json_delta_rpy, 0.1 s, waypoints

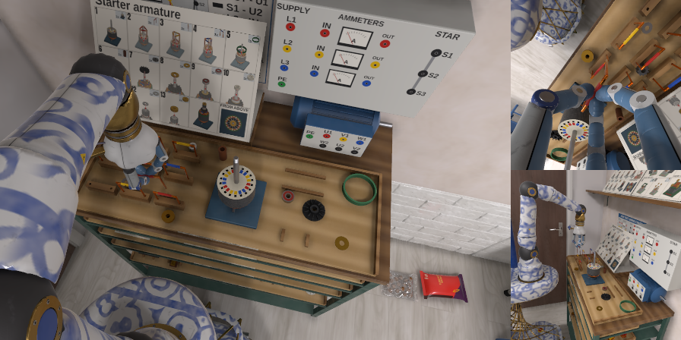R 385 101 203, -2 0 -100, 98 17 -2, 1, tips 0 -10 145, 6 4 143, -6 4 143. Base. Camera 120 -158 797, 48 7 -87, 22 -97 4

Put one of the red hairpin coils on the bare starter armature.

{"arm": {"position": {"x": 5.1, "y": -86.2, "z": 15.5}, "rotation": {"roll": -0.5, "pitch": 0.7, "yaw": 2.3}, "thumb": {"thumb_x": 0.0, "thumb_y": 12.3, "thumb_z": -7.2}, "index": {"index_x": -11.8, "index_y": -8.0, "index_z": -8.0}, "middle": {"middle_x": 11.8, "middle_y": -8.0, "middle_z": -8.0}}, "base": {"forward": 0.0, "left": 0.1, "turn_left": 0.0}}
